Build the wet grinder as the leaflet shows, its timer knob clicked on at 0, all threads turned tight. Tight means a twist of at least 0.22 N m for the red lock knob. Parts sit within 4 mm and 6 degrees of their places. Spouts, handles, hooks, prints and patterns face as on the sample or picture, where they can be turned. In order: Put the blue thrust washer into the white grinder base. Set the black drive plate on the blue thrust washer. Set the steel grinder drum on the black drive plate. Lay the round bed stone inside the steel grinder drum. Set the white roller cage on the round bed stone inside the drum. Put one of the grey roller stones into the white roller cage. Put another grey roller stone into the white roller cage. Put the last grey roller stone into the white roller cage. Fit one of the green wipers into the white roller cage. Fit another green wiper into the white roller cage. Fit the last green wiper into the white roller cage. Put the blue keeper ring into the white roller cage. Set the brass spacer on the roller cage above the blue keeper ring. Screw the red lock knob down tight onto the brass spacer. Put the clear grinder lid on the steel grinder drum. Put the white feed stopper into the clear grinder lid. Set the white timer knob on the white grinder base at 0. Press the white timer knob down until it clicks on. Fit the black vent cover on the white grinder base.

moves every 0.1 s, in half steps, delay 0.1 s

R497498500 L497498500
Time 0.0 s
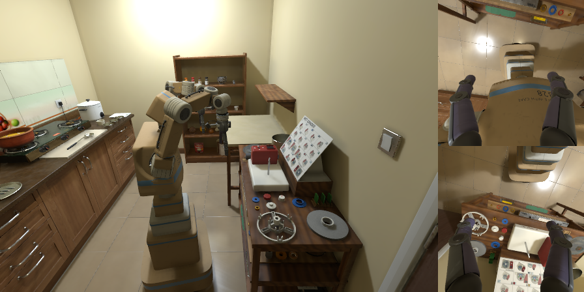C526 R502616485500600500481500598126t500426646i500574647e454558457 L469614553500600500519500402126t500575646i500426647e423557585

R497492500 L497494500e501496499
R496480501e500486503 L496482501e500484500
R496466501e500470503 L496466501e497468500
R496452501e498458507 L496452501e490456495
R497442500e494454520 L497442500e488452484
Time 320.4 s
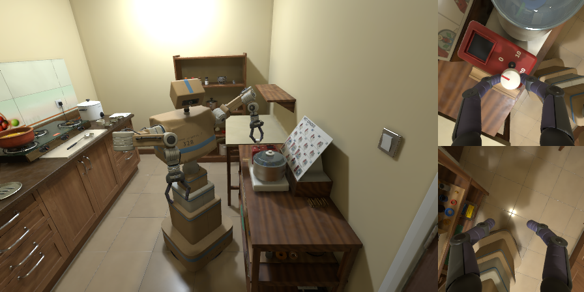C526 R444671449511594468405500469058t500463646i500537646e389592457 L562653581513596477412500452027t500522644i500478645e554584650

hold
hold
hold
hold
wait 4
L505500487499498499500
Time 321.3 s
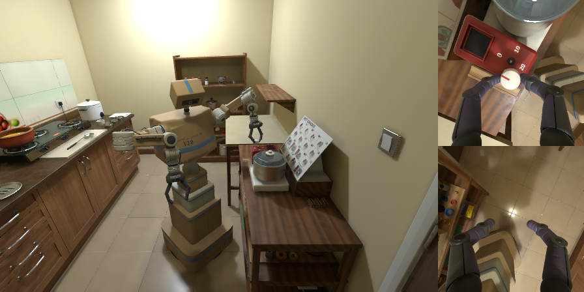C526 R444671449511594468405500469058t500463646i500537646e389592457 L562653581512597477412500452027t500522644i500478645e554585650

L511502474
L513508466500496497500
L511514471
L505516485
L500516497
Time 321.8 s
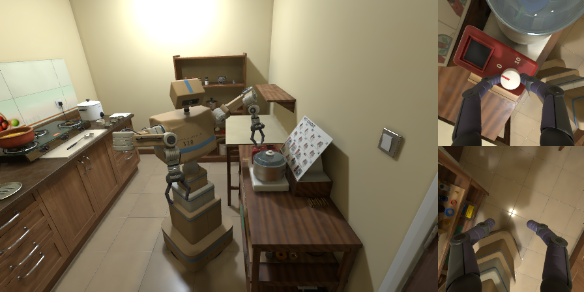C526 R444671449511594468405500469058t500463646i500537646e389592457 L565656574514597478413501450027t500522644i500478645e556583643

L499514501
L499512501
L499508501
hold
hold
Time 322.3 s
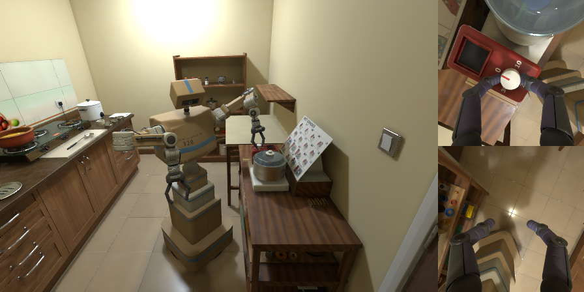C526 R444671449511594468405500469058t500463646i500537646e389592457 L565659574514596477413501450027t500522644i500478645e557584643

Lt500477490i500537481
Lt500501500i500501500
Lt500502500i500498500
Lt500503500i500497500
Lt500505500i500495500
Lt500507501i500494500
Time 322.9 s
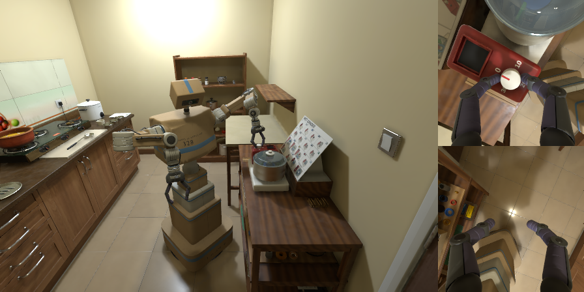C526 R444671449511594468405500469058t500463646i500537646e389592457 L565660574514596477413501450036t500526644i500473646e557584643

Li500495501
Lt500502501
L497488500i500499501
L499476501t500500501
L498466504
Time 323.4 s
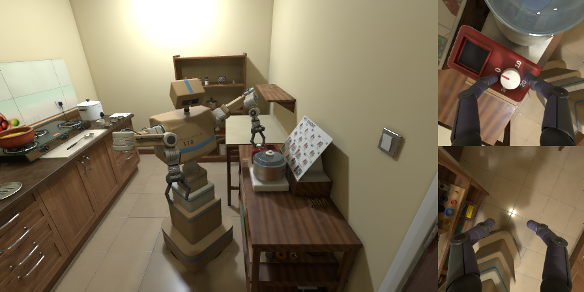C526 R444671449511594468405500469058t500463646i500537646e389592457 L565658574514596477413501450046t500531646i500468647e557584643

L498466504
L498474504
hold
L499494501
hold
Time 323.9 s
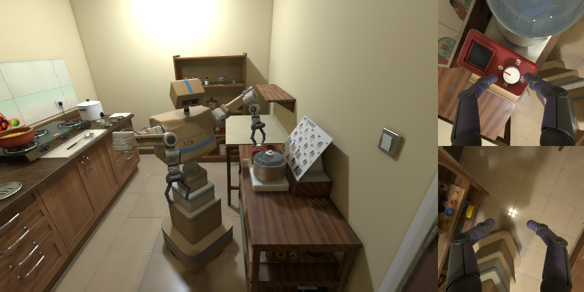C526 R444671449511594468405500469058t500463646i500537646e389592457 L565653575514596477413501450046t500531646i500469647e555582644

hold
Lt500495500i500506500
hold
Lt500494500i500506500
Lt500494500i500506500
Lt500494500i500506500
Lt500494500i500506500
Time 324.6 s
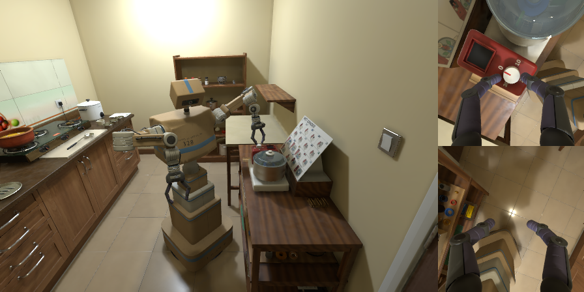C526 R444671449511594468405500469058t500463646i500537646e389592457 L565653575514596477413501450030t500523646i500477647e555582644

Lt500494500i500506500
Lt500495500i500506500
Lt500495500i500506500
Lt500495500i500506500
Lt500495500i500506500
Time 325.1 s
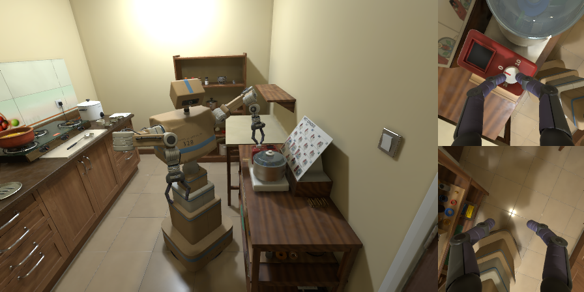C526 R444671449511594468405500469058t500463646i500537646e389592457 L565653575514596477413501450013t500514646i500485647e555582644

Lt500494500i500506500
Lt500494500i500506500
Lt500494500i500506500
Lt500497498i500506497
Lt500492496i500513494
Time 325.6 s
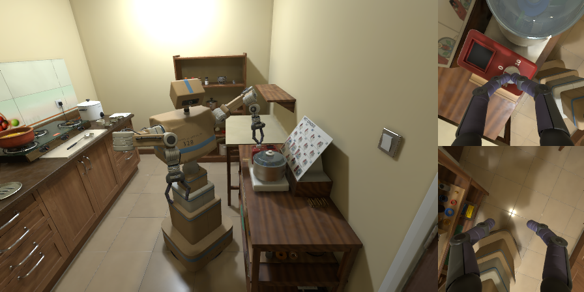C526 R444671449511594468405500469058t500463646i500537646e389592457 L565653575514596477413501450000t500507646i500493647e555582644

Lt500495498i500508497
hold
L499502501
L499512501t500496498i500506497
L499520501t500497498e503504494
L499524501t500495497i500509496e503504494
L499528501t500491496i500515494
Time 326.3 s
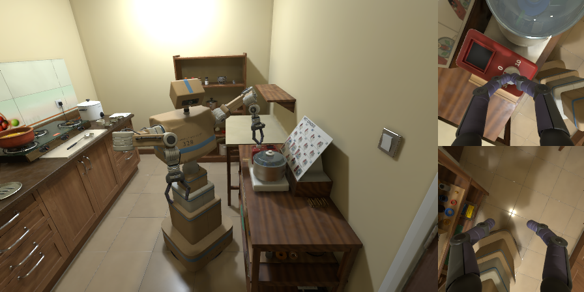C526 R444671449511594467405500469058t500463646i500537646e389592457 L565654575514596477413501450000t500506645i500493646e555582644

Lt500488495i500518492
Lt500489496
hold
hold
L501514504
L501504504
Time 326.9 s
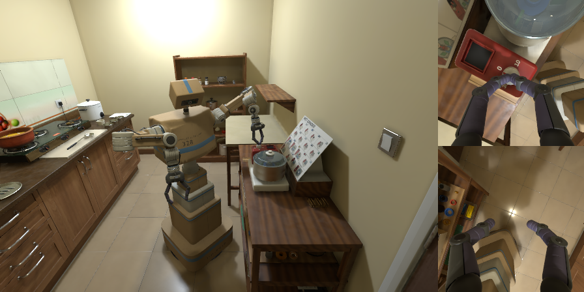C526 R444671449511594468405500469058t500463646i500537646e389592457 L565654575515596477413501450000t500504645i500493646e555582644

L501496504
L500488503i500518492
hold
L497492503
hold
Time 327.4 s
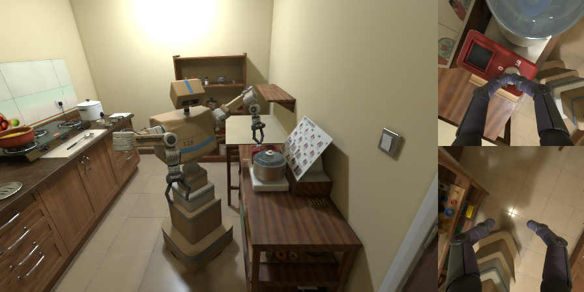C526 R444671449511594468405500469058t500463646i500537646e389592457 L565653575514596477413501450000t500505646i500494647e555582644

hold
Li500517492
Lt500498498i500507496
Lt500515500i500489499
Lt500526500i500475500
Lt500524501i500475501
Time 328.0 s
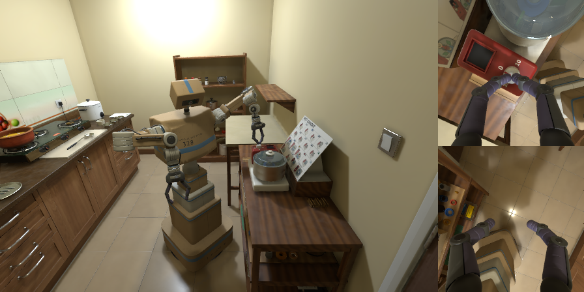C526 R444671449511594468405500469058t500463646i500537646e389592457 L565653575514596477413501450017t500519646i500485646e555582644

hold
Lt500504500
Li500498500
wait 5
L499508501
L499520501
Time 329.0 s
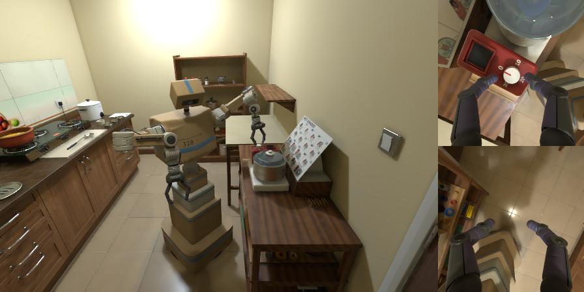C526 R444671449511594468405500469058t500463646i500537646e389592457 L565653575514596477413501450047t500532646i500469647e555582644

L497526503
L497522503
L497512500
hold
hold
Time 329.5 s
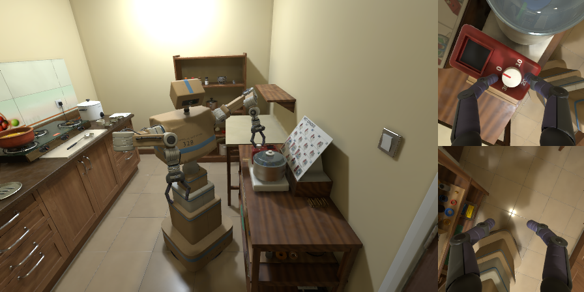C526 R444671449511594468405500469058t500463646i500537646e389592457 L565659575514596477413501450047t500532646i500469647e557584644

hold
Lt500495500i500505500
hold
Lt500495500i500505500
Lt500495500i500505500
Lt500495500i500505500
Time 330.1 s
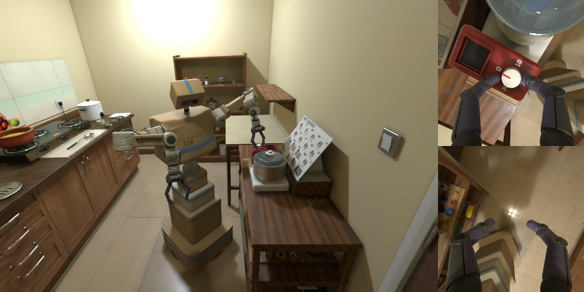C526 R444671449511594468405500469058t500463646i500537646e389592457 L565659575514596477413501450035t500526646i500474647e556584644

Lt500499500i500505500
Lt500498499i500502499
Lt500496499i500504499
Lt500495499i500504499
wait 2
L500494503
L500490503
L499490501
hold
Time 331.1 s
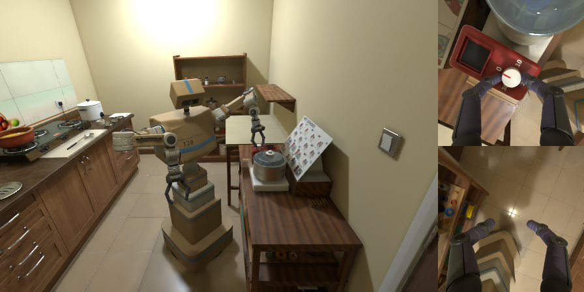C526 R444671449511594468405500469058t500463646i500537646e389592457 L565658575514596477413501450032t500525647i500477647e556584644

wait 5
Lt500498499i500502499
Lt500501500i500501500
Lt500502500i500498500
Lt500504500i500495500
Lt500509500i500490500
Lt500506500i500492500
hold
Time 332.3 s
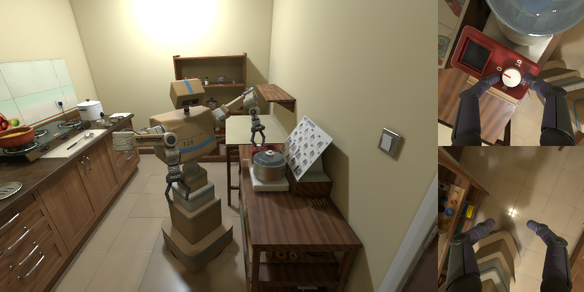C526 R444671449511594468405500469058t500463646i500537646e389592457 L565657575514596477413501450048t500533647i500469647e556584644

hold
L499496501
L499494501
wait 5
L496498501
hold
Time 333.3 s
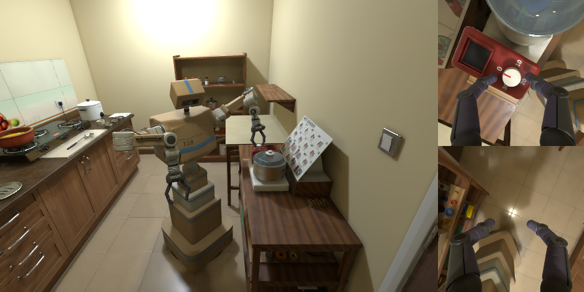C526 R444671449511594468405500469058t500463646i500537646e389592457 L565657575514596477413501450050t500533647i500467647e556584644

hold
hold
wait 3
L500476503
L508456503500498500500
L545458504499494501500
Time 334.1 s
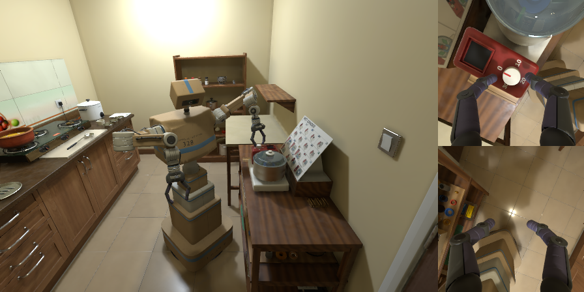C526 R444671449511594468405500469058t500463646i500537646e389592457 L566653575514596477413501450050t500533647i500467647e555582644

L588472506496488501500e500500500
L614490520493484501500e504510504
L626500536492480500500
L620510552492476500500
L614514566492472500500
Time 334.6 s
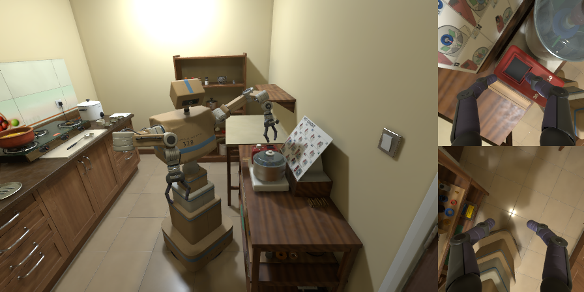C526 R444671449511594468405500469058t500463646i500537646e389592457 L594651582515595473422495438050t500533647i500467647e556586647

L605518580492468497500
L597520590495466494500
L590520594496464493500
L589522595497460491500e508536512
L590532583500458489500
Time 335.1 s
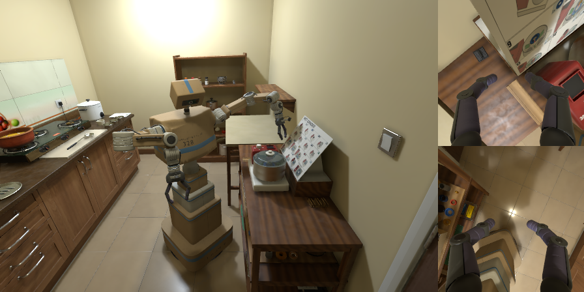C526 R444671449511594467405500469058t500463646i500537646e389592457 L620656604526593474444492418050t500533647i500467647e558595652

L595546570503456486500
L586568540505458485500e524538470
L576592514505460485500
L553604492503466486500
L532598481500474489500e520550465
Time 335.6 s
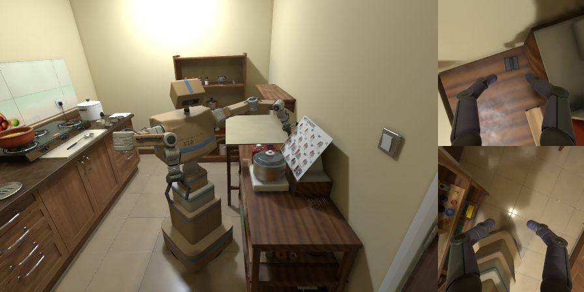C526 R444671449511594467405500469058t500463646i500537646e389592457 L641676613542590489475499403050t500533647i500467647e563604644

L512576481500482492500
L502550487500490494500
L497524491499496496500
L497506497
hold
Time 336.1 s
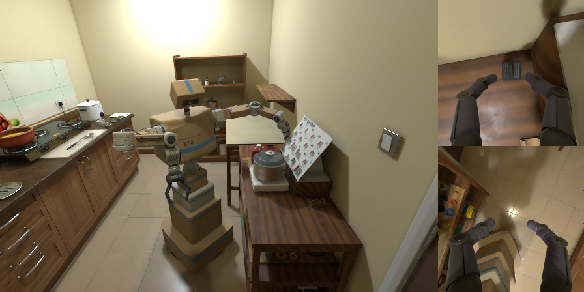C526 R444671449511594467405500469058t500463646i500537646e389592457 L643689611546589493484500401050t500533647i500467647e565611641

hold
hold
hold
L496494498
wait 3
Lt500500499
hold
hold
Lt500488500i500512500
hold
Lt500490500i500512500
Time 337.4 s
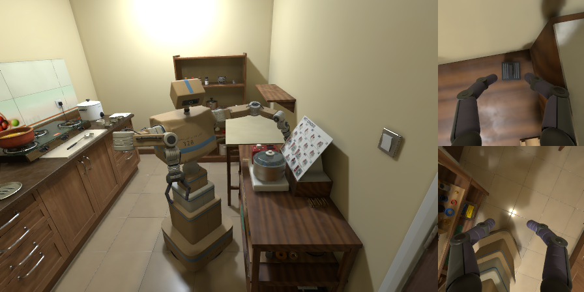C526 R444671449511594467405500469058t500463646i500537646e389592457 L643689610546588492484500401037t500526646i500472647e565610641

Lt500498499i500506498
Lt500499500i500503500
Lt500497500i500504499
L503504500t500497500
L513520499t500499500
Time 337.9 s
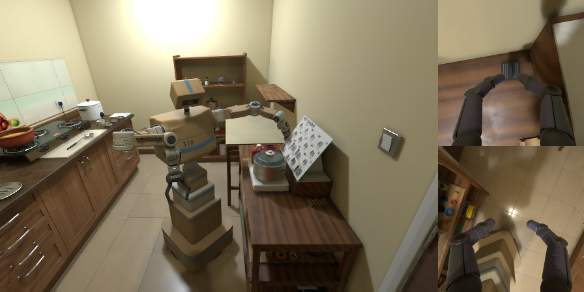C526 R444671449511594467405500469058t500463646i500537646e389592457 L644689610546588493484500401019t500518646i500483646e565611641

L517536498t500501501i500498501
L516546499
L510542499t500501500
L501530499
L497516500
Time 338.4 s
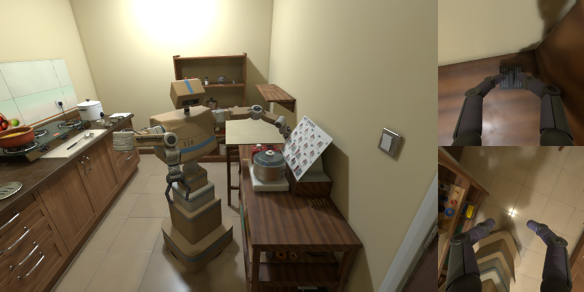C526 R444671449511594467405500469058t500463646i500537646e389592457 L648700610546589493484500401022t500519646i500481647e567617634

hold
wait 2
L497496500t500495500i500505500
hold
Lt500495500i500506500
Lt500495500i500506500
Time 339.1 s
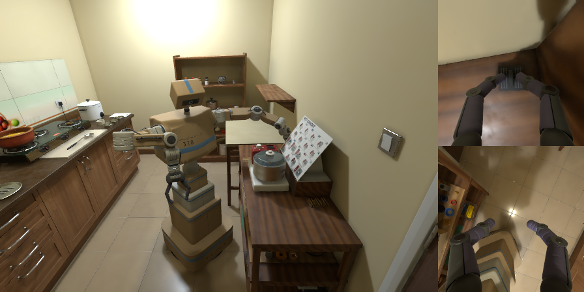C526 R444671449511594467405500469058t500463646i500537646e389592457 L648701610546588493484500401014t500515646i500485647e567617633

Lt500495500i500506500
Lt500495500i500506500
Lt500499500i500501500
Lt500492496i500513494
Lt500483491i500525485
Lt500481490i500529483
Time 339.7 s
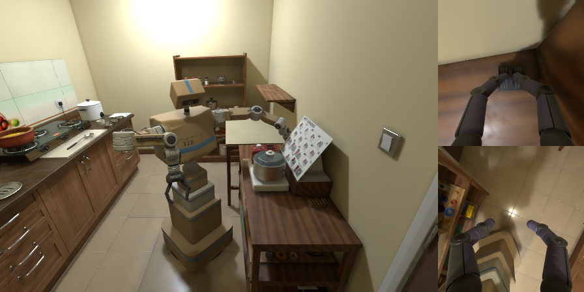C526 R444671449511594467405500469058t500463646i500537646e389592457 L648701610546588493484500401003t500510646i500490647e567617633

Lt500487494i500520490
Lt500491496i500515493
hold
Li500515493
hold
L496490501500496500500
L494480503499492499500
L490476510497478497500
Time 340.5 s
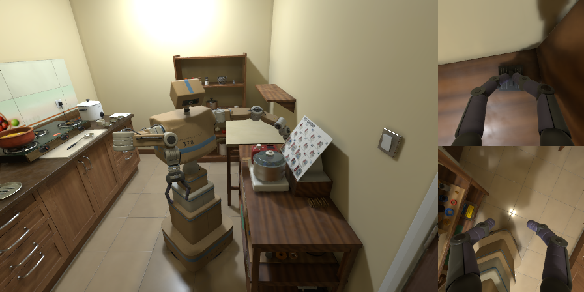C526 R444671449511594467405500469058t500463646i500537646e389592457 L648700610546588493486500401003t500510645i500491646e567617634

L481478521495460494500
L471480530490444490500
L465478533485434487500t500489495i500516492
L462474530481428485500t500487494i500520490
L461472525478426485500t500485492i500523488
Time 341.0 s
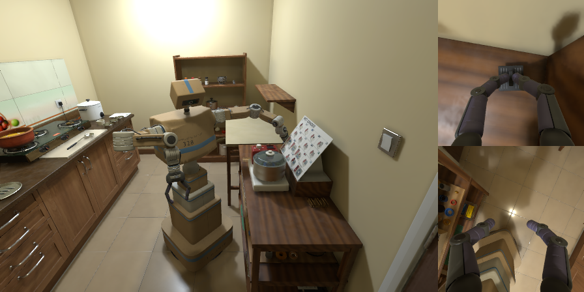C526 R444671449511594467405500469058t500463646i500537646e389592457 L642695617553584508530490405003t500510645i500491646e565615644

L463468518474428486500t500483491i500526486
L464466511471430489500t500481489i500529483
L466464507466428490500t500479488i500532480
L467464503463430493500
L466462499461430496500t500480489e502484490
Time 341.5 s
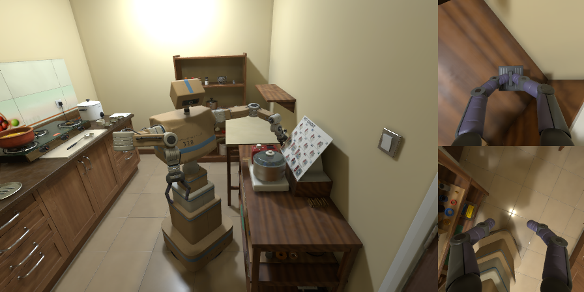C526 R444671449511594467405500469058t500463646i500537646e389592457 L633687620553582521577464447002t500509645i500491646e564614646

L466462496459432500500e502478490
L468460492457432501500e499472493
L469462490456434505500e499464493
L469460488456436508500e494460500
L471460486456436511500t500482490i500528483e494472503
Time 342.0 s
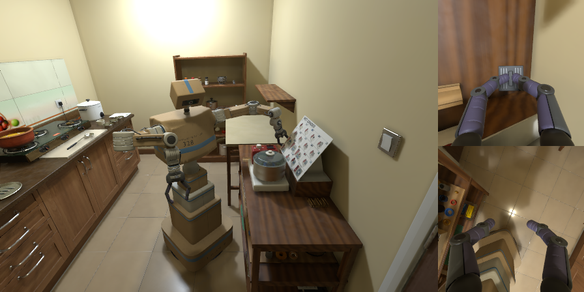C526 R444671449511594467405500469058t500463646i500537646e389592457 L625678619541590516589457516002t500509645i500491646e563606647

L472462485454438515500t500484492i500526486e496476501
L472464485454440518500t500486493i500523488e493474507
L471462481455440520500t500490495i500518491e493470504
L471462478457438524500t500492496i500515493e494474500
L473462476458440528500t500490496i500516493e494480500
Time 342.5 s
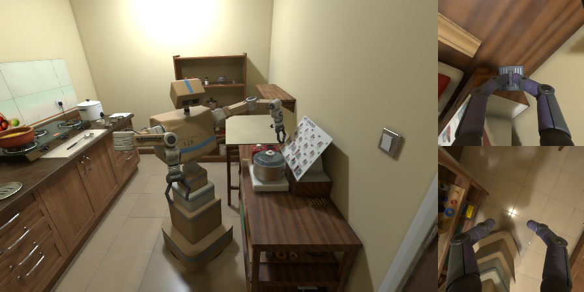C526 R444671449511594467405500469058t500463646i500537646e389592457 L618669613523597495566488574002t500510645i500491646e560600650

L473464476461442531500t500491496i500514493e497486497
L470464473463440534500e497484494
L468468472466440537500e499484493
L470468471470440539500t500489495i500516492e499488493
L469468469474440540500t500487494i500519490e500492494
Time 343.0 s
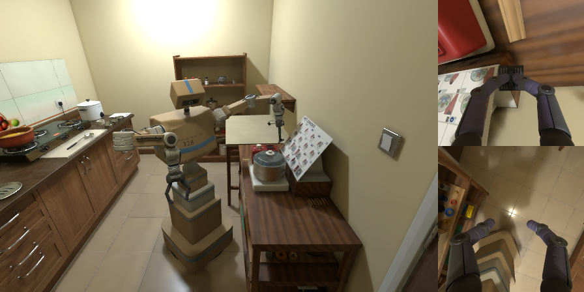C526 R444671449511594467405500469058t500463646i500537646e389592457 L610661606504595469514530594003t500510645i500491646e559596650

L469470466480438540500t500485492i500523488e500496497
L467472465484438542500t500483491i500525486e499498501
L466474463487436542500t500481490i500528484e500502503
L463474460491434544500t500479489i500531481e498506507
L460476460497434541500e498508510
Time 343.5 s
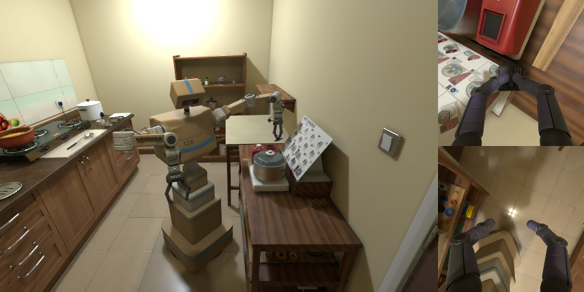C526 R444671449511594468405500469058t500463646i500537646e389592457 L602654596493588453449537578002t500509645i500491646e558597652

L459478456501434540500
L456482453504432537500
L452488449507430537500
L452496452507432531500
L452506454508436526500
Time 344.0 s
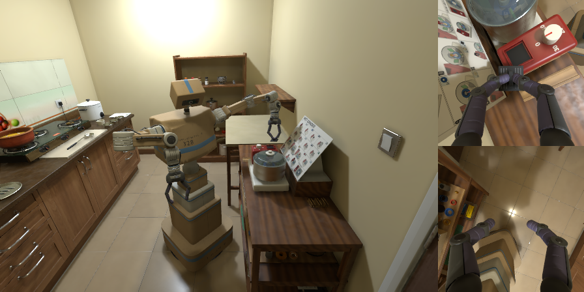C526 R444671449511594467405500469058t500463646i500537646e389592457 L592650583493587451406511532002t500509645i500491646e558599654

L462516467507450516500
L478524482503470509500
L492520494501488504500t500482491i500528484
L497510500t500488494i500520490
Lt500492497i500514494
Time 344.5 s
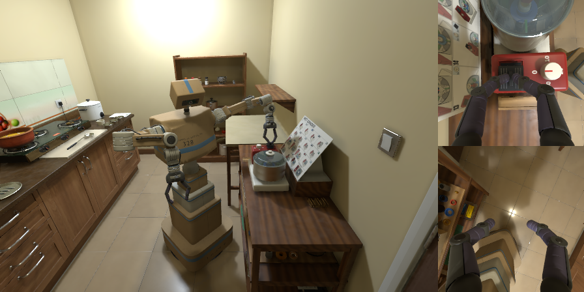C526 R444671449511594467405500469058t500463646i500537646e389592457 L586655577499589454400500502002t500509645i500491646e559602654

Lt500491496
hold
hold
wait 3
L497498497499498499500
L496498490
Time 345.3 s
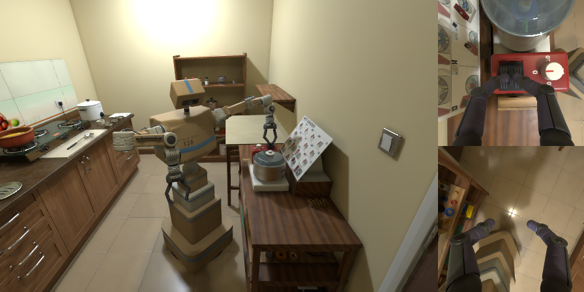C526 R444671449511594467405500469058t500463646i500537646e389592457 L586656577499588453400500502003t500510645i500491646e559602654

L496500487500498500500
L496500490
L497500494
hold
hold
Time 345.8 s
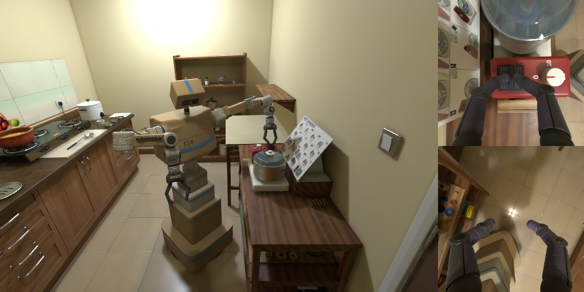C526 R444671449511594467405500469058t500463646i500537646e389592457 L586656574500588453400500501003t500510645i500491646e559601653

hold
L497502500
L497510500
L497514503
L497514503
L497518503t500488495i500518492
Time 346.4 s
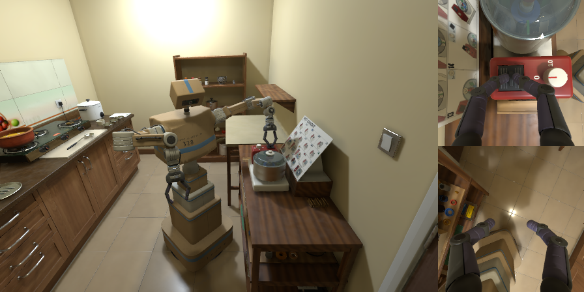C526 R444671449511594467405500469058t500463646i500537646e389592457 L586658574500588453400500501003t500510645i500491646e559602654

L499518501t500486493i500521489
L499516501t500484492i500524487
Lt500482491i500528484
Lt500480490i500530482
Lt500479489i500531481
hold
L497506503
L497498503e499490499
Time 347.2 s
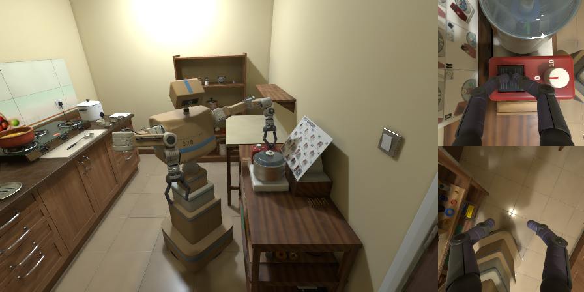C526 R444671449511594468405500469058t500463646i500537646e389592457 L586659574500588453400500501001t500509645i500491646e559603653

L497496503
hold
Lt500484492i500524487
Lt500491496i500516493
Lt500494497i500511495
Lt500497499i500504498
Lt500501500i500499500
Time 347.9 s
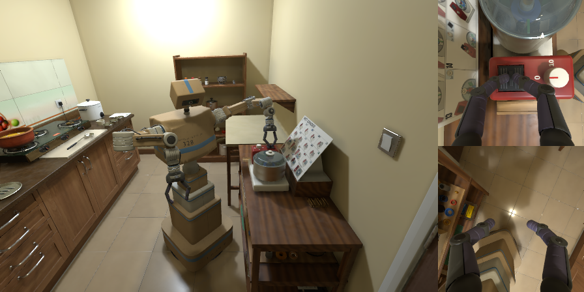C526 R444671449511594467405500469058t500463646i500537646e389592457 L586659574500588453400500501004t500510645i500490646e559602654

L497496500t500503500i500498500
Lt500505500i500496500
Lt500507500i500492500
Li500493500
hold
hold
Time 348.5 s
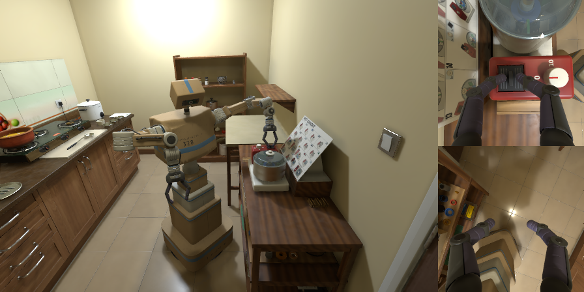C526 R444671449511594467405500469058t500463646i500537646e389592457 L586659574500588453400500501020t500518645i500482646e559601654

L499496501t500501500
L499494501t500501501
hold
hold
hold
L496476501t500506500i500494500
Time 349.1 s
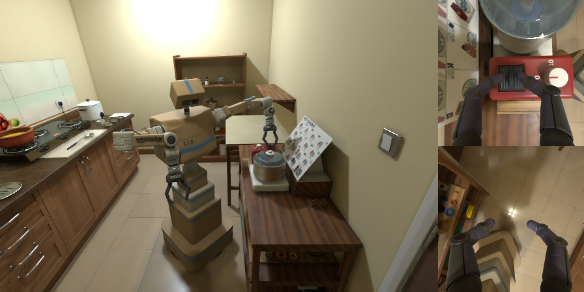C526 R444671449511594467405500469058t500463646i500537646e389592457 L586658574500588453400500501022t500520646i500481646e559601653

L499452499t500518500i500482501
L512426492t500518500i500482501
L526414487i500488500
L536408477e498430439
L539414475e490422433
